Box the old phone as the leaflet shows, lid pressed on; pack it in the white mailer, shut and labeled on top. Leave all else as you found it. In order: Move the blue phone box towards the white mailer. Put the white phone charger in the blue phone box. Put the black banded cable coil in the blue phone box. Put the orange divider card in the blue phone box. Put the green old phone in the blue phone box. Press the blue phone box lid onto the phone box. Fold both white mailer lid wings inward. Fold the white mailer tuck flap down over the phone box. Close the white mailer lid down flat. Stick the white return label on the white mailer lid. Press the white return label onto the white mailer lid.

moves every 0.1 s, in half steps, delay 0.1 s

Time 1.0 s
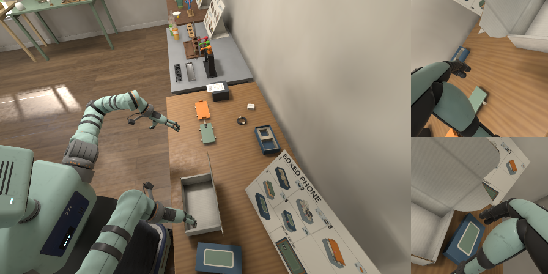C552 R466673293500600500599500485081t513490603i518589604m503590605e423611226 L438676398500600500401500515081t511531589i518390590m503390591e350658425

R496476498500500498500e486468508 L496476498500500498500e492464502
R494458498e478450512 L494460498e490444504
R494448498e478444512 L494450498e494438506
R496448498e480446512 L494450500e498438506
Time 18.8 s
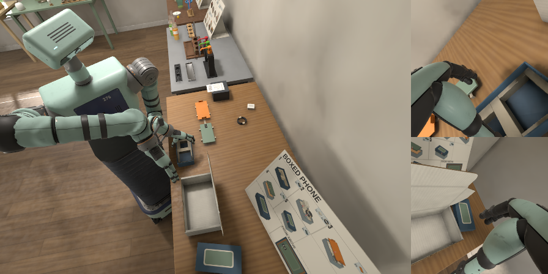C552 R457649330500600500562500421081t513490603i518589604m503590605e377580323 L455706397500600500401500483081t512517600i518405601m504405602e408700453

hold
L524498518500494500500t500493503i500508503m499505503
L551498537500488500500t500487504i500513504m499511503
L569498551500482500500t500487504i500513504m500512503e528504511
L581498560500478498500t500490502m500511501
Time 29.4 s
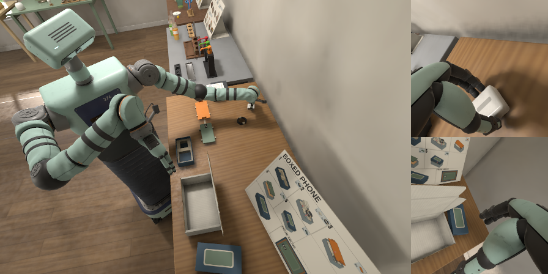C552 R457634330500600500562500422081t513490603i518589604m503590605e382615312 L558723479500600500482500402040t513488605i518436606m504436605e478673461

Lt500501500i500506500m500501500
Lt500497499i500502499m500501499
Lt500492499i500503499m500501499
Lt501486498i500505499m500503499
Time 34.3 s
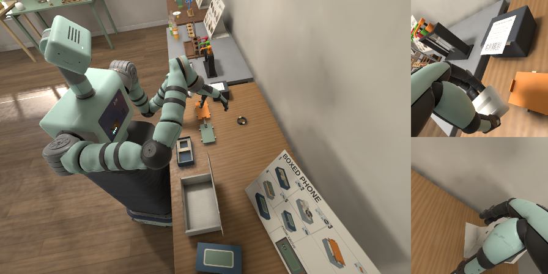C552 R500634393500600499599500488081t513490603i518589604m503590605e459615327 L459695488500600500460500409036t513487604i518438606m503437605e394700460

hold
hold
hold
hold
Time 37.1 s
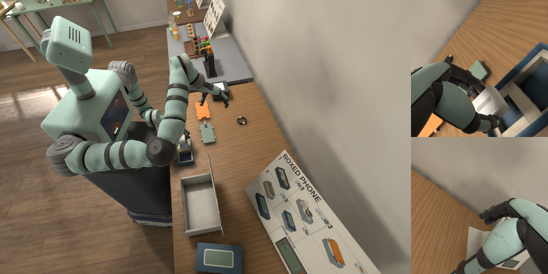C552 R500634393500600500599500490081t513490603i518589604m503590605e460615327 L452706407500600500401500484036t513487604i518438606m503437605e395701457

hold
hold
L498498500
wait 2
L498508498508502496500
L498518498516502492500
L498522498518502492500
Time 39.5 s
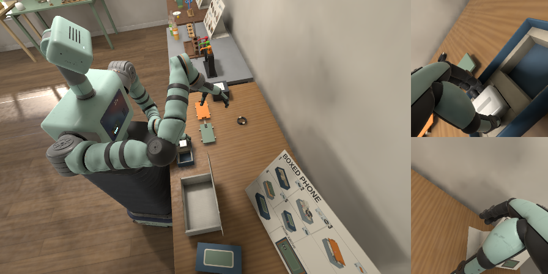C552 R500634394500600500599500490081t513490603i518589604m503590605e460615327 L452718407501600507401502487036t513487604i517438605m504438605e399699464

Lt500491499i500505499m500503499
Lt500497500i500502500m500501500
L498496500t500501500i500499500m500499500
L498494500t500501500i500499500m500499500
Lt500502500i500498500m500498500
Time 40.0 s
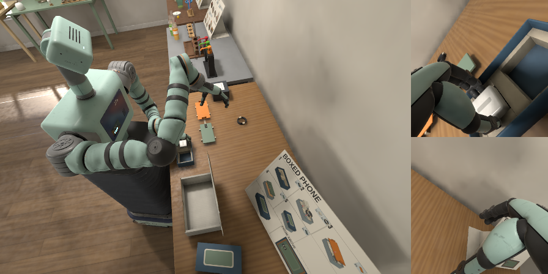C552 R500634393500600500599500490081t513490603i518589604m503590605e460615327 L452717407501600507401502487039t512489605i517437605m504437605e399699464

L498490498t500502500i500498500m500497500
L498466498t500504500i500494500m500494500
L498444500t500502500e491506462
L498440500e493506456
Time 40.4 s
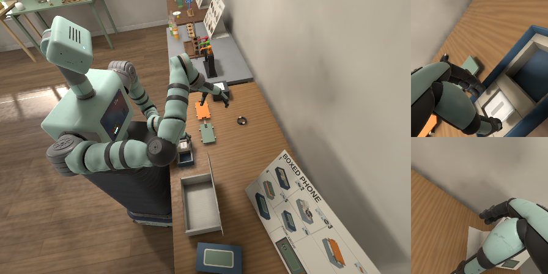C552 R500634393500600500599500490081t513490603i518589604m503590605e460615327 L452711407501600507401502487047t512492605i517432605m504432605e397700460

L498450500t500499500e493504458
L498470500502500500500m499499500e497502472
hold
hold
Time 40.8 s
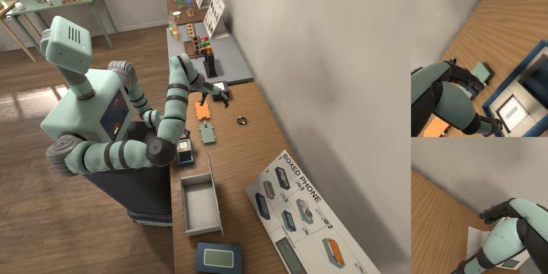C552 R500634393500600500599500490081t513490603i518589604m503590605e460615327 L452704407501600507401502487048t512491605i518431605m503430605e396701454

hold
L524498514500498500500t500505500i500494500m500495500
L555498527498496500500t500511500i500489500m500489500
L579500539498496500500t500514500i500486500m500486500e557490531
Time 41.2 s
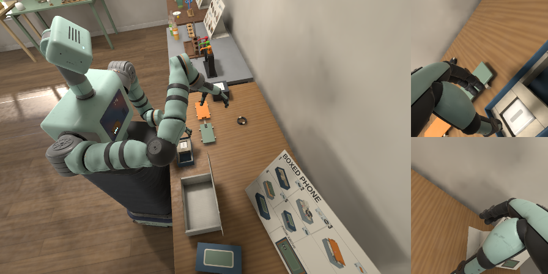C552 R500634393500600500599500490081t513490603i518589604m503590605e460615327 L458704410500600507401501485056t512495605i518426605m503426605e399701455

L591502546498496500500e567484543
L597500550498494498500e569480545
L597500552498494498500i500498500e567476543
L597500550498494498500e565472543
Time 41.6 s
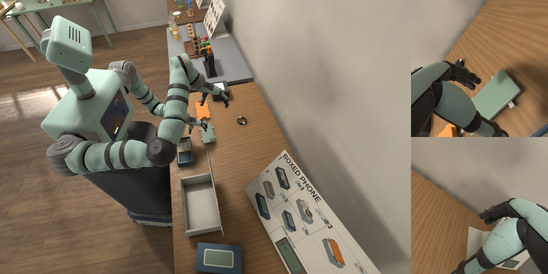C552 R500634393500600500599500490081t513490603i518589604m503590605e460615327 L479706420500600506402501481077t512506605i518416605m503416605e414697463

L595500548498494498500e563468541
L595500550496494498500e561464539
L597500550498494498500e559462535
L597500550498494498500e559460529
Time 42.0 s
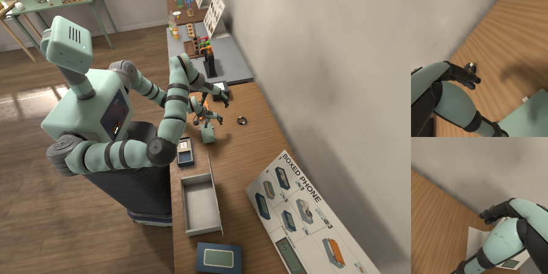C552 R500634394500600500599500490081t513490603i518589604m503590605e460615327 L504707432499600503403500476078t512506605i518415605m503416605e427689471

L597500550498494498500e556458523
L597500550498494498500e554456515
L595498548498494498500e554456509
L595498548498494498500
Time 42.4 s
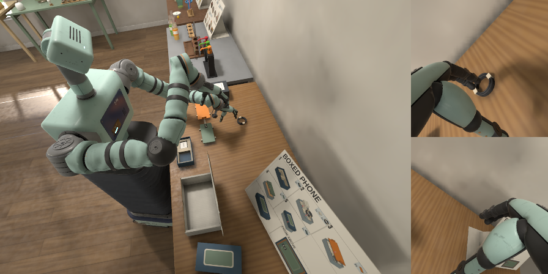C552 R500634394500600500599500490081t513490603i518589604m503590605e460615327 L526707443499600501404499472078t512506605i518415605m503416605e440680474

L589500546498494498500
L571500537
L549498527500498496500
L524496514
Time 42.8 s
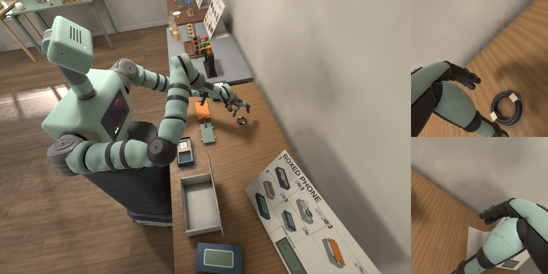C552 R500634394500600500599500490081t513490603i518589604m503590605e460615327 L539708450499600500405499469078t512506605i518415605m503416605e449672473

hold
hold
hold
L496522498
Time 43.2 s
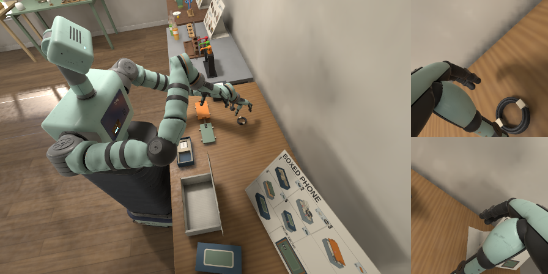C552 R500634394500600500599500490081t513490603i518589604m503590605e460615327 L540708450500600500405500469078t512506605i518415605m503416605e449671473

L496546498
L496552498
L496548498
L496542498
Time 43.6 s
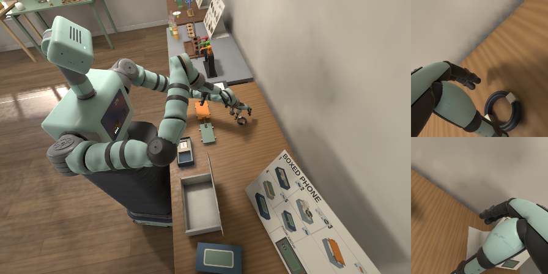C552 R500634394500600500599500490081t513490603i518589604m503590605e460615327 L540720450500600500405500469078t512506605i518415605m503416605e448674471

L496534498
L496518498
hold
hold
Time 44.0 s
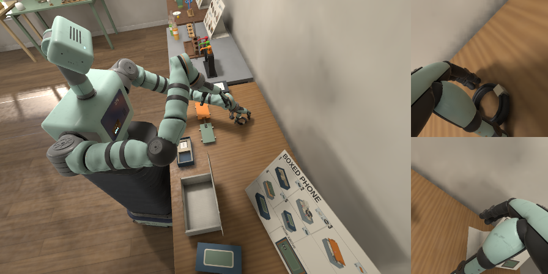C552 R500634394500600500599500490081t513490603i518589604m503590605e460615327 L540724450500600500405500469078t512506605i518415605m503416605e447675470

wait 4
L498494498
hold
hold
hold
Lt500495500i500505500m500505500
hold
Li500505500m500505500
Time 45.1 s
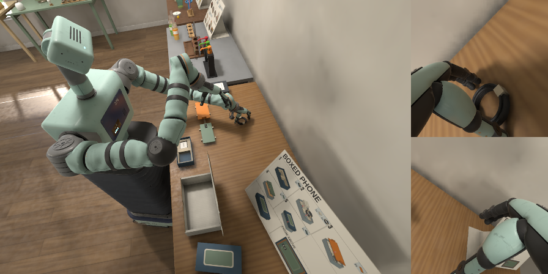C552 R500634394500600500599500490081t513490603i518589604m503590605e460615327 L540724450500600500405500469070t513502605i518419606m503419605e447675470

Lt500497500i500504500m500505500
Lt500496500i500505500m500505500
Lm500505500
Lt500496500i500504500m500505500
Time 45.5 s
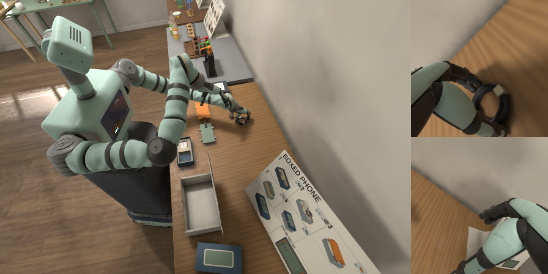C552 R500634394500600500599500490081t513490603i518589604m503590605e460615327 L540724450500600500405500469060t513498605i517425605m503425605e447675470

Lt500496500i500504500m500505500
Li500505500m500505500
Lt500501500i500499500m500505500
Lt500497500i500501500m500501500
Lt500492500i500503500
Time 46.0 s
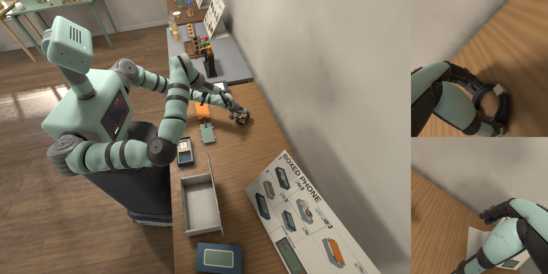C552 R500634394500600500599500490081t513490603i518589604m503590605e460615327 L540724450500600500405500469057t513497605i518427605m503429605e447675470

Lt500487500i500507500m500501500
Lm500503499
L498480500i500508500m500505499
L496452500
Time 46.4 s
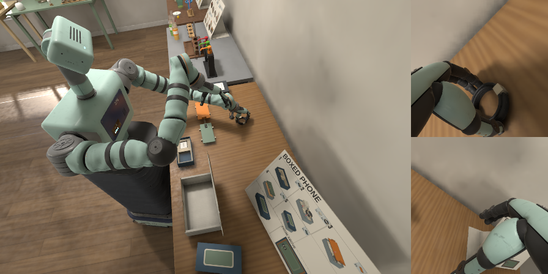C552 R500634394500600500599500490081t513490603i518589604m503590605e460615327 L540723450500600500405500469054t512495605i518427605m503428605e447675470

L484436486500506500500e498492516
L459438463500516500500t501489500e486502520
L439454443500524500500
L427474431500528502500
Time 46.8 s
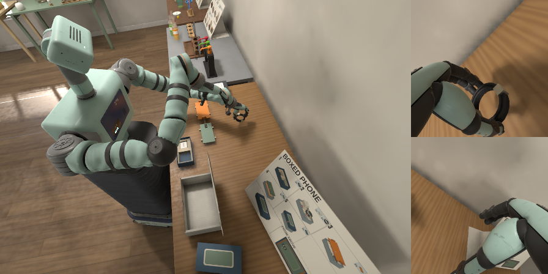C552 R500634394500600500599500490081t513490603i518589604m503590605e459615327 L532711443501600500402501479054t513495605i518427605m503429605e444676475

L421486425500532502500
L419490424500532502500
L419490424500532502500
L419490424500532502500
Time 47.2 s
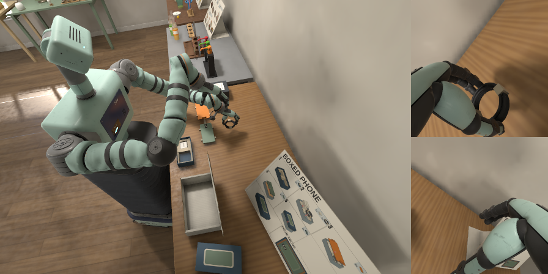C552 R500634394500600500599500490081t513490603i518589604m503590605e459615327 L515709428501600501400500503054t513495605i518427605m503429605e436681476

L419490424500532500500e482514498
L419490424500534500500
L419492424500534502500
L419490424498532502500
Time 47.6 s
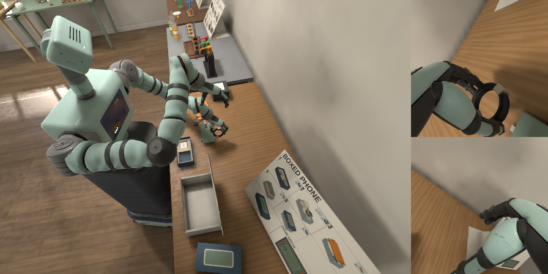C552 R500634394500600500599500490081t513490603i518589604m503590605e460615327 L498707412501600501404501527054t513495605i518427605m503429605e432685475

L419490424498532502500
L417490426500532502500
L415492432500532502500
L409492438500534502500
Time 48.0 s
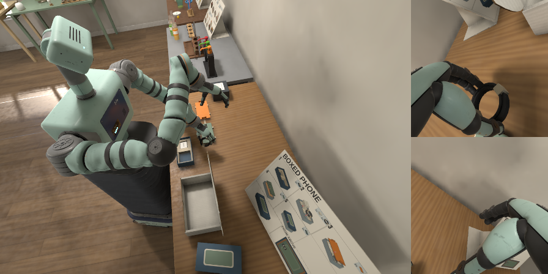C552 R500634393500600500599500490081t513490603i518589604m503590605e460615327 L480705397501600501413500549054t513495605i518427605m503429605e429688470

L405494450500534502500
L403496462500532502500
L413496474498528502500
L434496483498520500500
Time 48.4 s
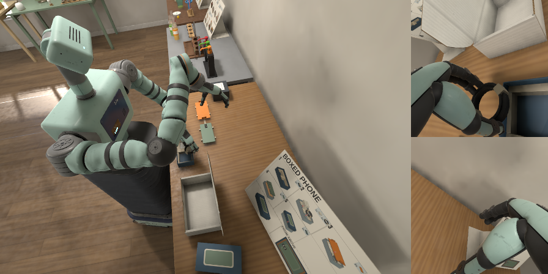C552 R500634393500600500599500490081t513490603i518589604m503590605e460615327 L460704388501600500427500568054t513495605i518428605m503429605e425691469

L458498491500512500500
L482498496
L494498498500502502500
hold
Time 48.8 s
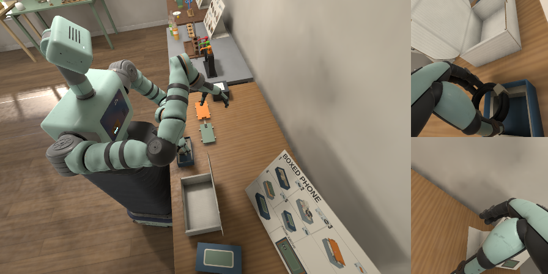C552 R500634393500600500599500490081t513490603i518589604m503590605e460615327 L455705387500600500431500572054t513495605i518428605m503429605e423692469

hold
hold
L498498500
L498500500
hold
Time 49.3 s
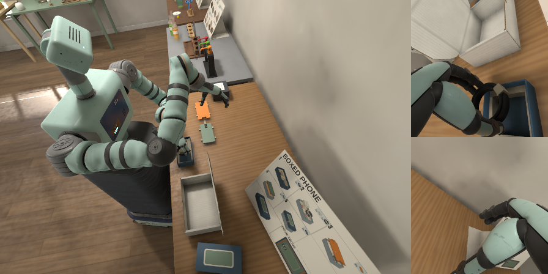C552 R500634393500600500599500490081t513490603i518589604m503590605e460615327 L455705387500600500431500572054t513495605i518428605m503429605e423692469

hold
Lt499489500m501504500
hold
L500500498
L500512500
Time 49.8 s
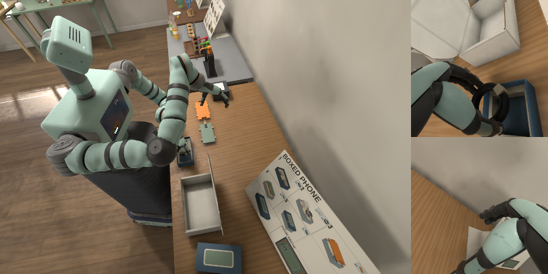C552 R500634393500600500599500490081t513490603i518589604m503590605e460615327 L455705387500600500431500572054t512495605i518428605m504429605e423692469

L500526500
L500530500
L500528500500502500500
L500530500t501489500i499507500
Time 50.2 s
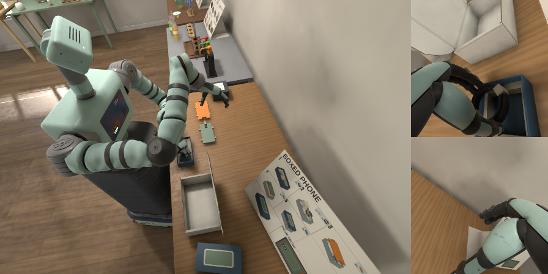C552 R500634393500600500599500490081t513490603i518589604m503590605e460615327 L455712388500600500431500573054t512495605i518428605m504429605e421692472

L498530500
L498526500
L498522500
L498512500
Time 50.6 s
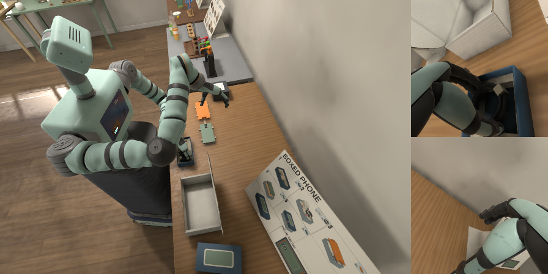C552 R500634393500600500599500490081t513490603i518589604m503590605e460615327 L455718388500600500431500573054t512495605i518428606m504429605e419692473

hold
hold
Lt501494500i500504500m500502500
L498498498t500499500i501500500m500501500
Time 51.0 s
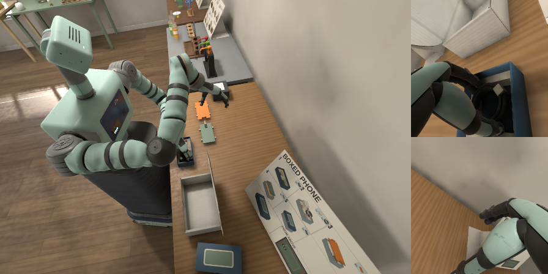C552 R500634393500600500599500490081t513490603i518589604m503590605e460615327 L455719388500600500431500573055t512495605i518428606m504429605e419692474

L498496498t500501500i500499500m500499500
Lt500502500i500498500m500498500
L498494500502500500500t500502500i500497500m500497500
Lt500502500m500497500
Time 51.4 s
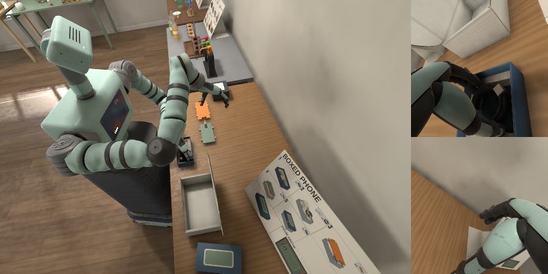C552 R500634393500600500599500490081t513490603i518589604m503590605e460615327 L455718388500600501431499573060t512498605i518425606m504426606e419692473

L498494498i500497500m500496500
L498490498t500501500
L498466500e516494496
L498442500m500499500e524494490
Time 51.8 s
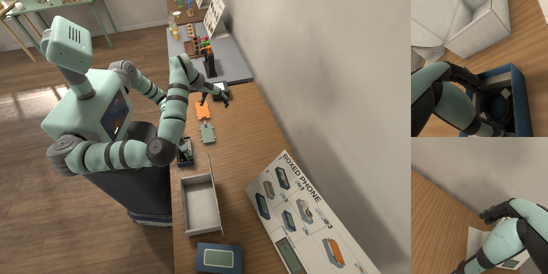C552 R500634393500600500599500490081t513490603i518589604m503590605e460615327 L455715388500600501431499573063t512499605i518423606m504423606e421691473

L498440498e524496486
L498450498
L498470500
L498488498
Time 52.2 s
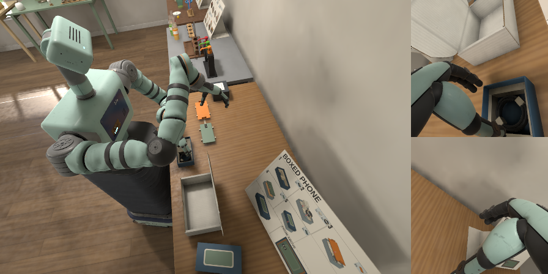C552 R500634393500600500599500490081t513490603i518589604m503590605e460615327 L455705388500600501431499573064t512499605i518423606m504423606e424691470

L498496498
hold
L500498504t500498500i500502500m500503500
L505498530498504500500t500493500i500507500m500508500
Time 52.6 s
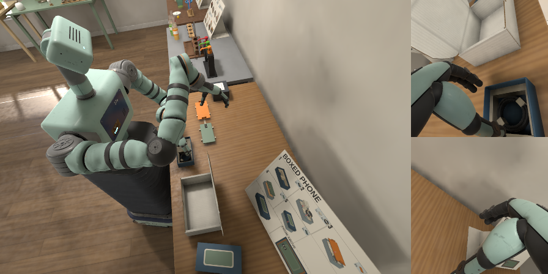C552 R500634393500600500599500490081t513490603i518589604m503590605e460615327 L456705388500600501431499573063t512499605i518423606m504423606e424691470

L507498562498510500500t500489500i500511500m500512500
L512500588498514498500t500489500i500511500m500512500
L516500604496516498500t500490500i500511500m500512500
L516500610496518498500t500490500i500512500m500513500
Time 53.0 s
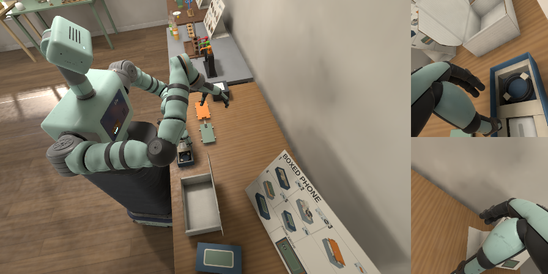C552 R500634393500600500599500490081t513490603i518589604m503590605e460615327 L459705406500600498439502579039t512488605i518435606m504437606e420681492

L516500610498518498500t500490500i500511500m500506500e454418603
L516500608498516498500t500490500i500506500m500506500e454414589
L516498606496516498500t500498499i500503499m500503499e457408577
L518500608496518498500t501495499i500506499m500505499e459408563
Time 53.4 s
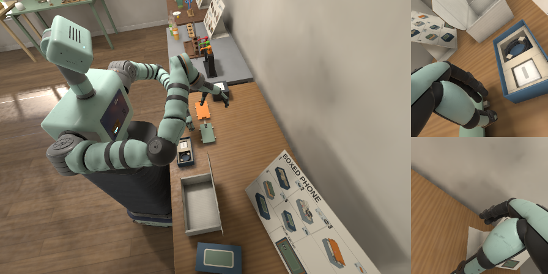C552 R500634394500600500599500490081t513490603i518589604m503590605e460615327 L463706430501600495450505586020t512478605i518445605m504445606e410662512

L518500608498518498500t500499500i500501500m500501500e467412547
L518500608498518498500t501496500i500502500m500501500e473426533
L518500608498518498500t500500501i500498500m500499500e472450521
L518498608496518498500t500499500i500499500e474476510
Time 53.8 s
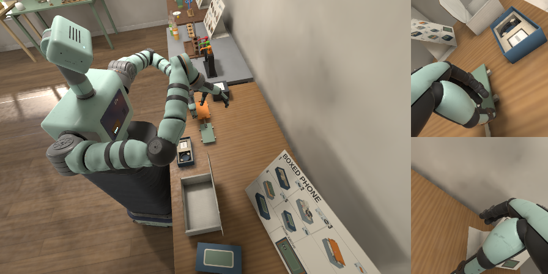C552 R500634394500600500599500490081t513490603i518589604m503590605e459615327 L468706457502600492463508593016t513476605i518447605m504447605e403646520

L516498608496518498500
L516498606498518496500
L516500606498518498500
L514502606498518498500
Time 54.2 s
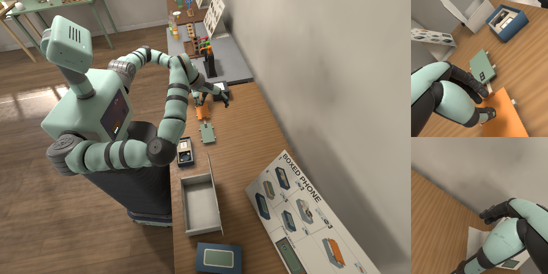C552 R500634394500600500599500490081t513490603i518589604m503590605e460615327 L472706478503599489474512596016t513475604i518446605m504447605e400645521

L514500600498518498500
L509500578498514500500
L505500552500510500500
L500498524
